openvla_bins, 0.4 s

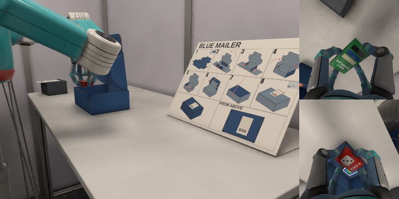R -238 -63 878, 5 97 23, -60 -16 78, 50, tips 0 -30 122, 23 0 122, 0 33 122, -22 0 123. L -375 -149 1326, 3 97 23, -49 -18 85, 84, tips 0 51 123, 31 0 123, 0 -47 123, -26 0 123. Base. Camera 244, -2 -98 -21

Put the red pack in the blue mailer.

117 117 197 129 133 127 72 128 128 128 128 128 128 128 128 128 127 128 129 115 132 95 129 130 127 141 128 128 128 128 128 128 128 128 128 128 128 128 128 128 128
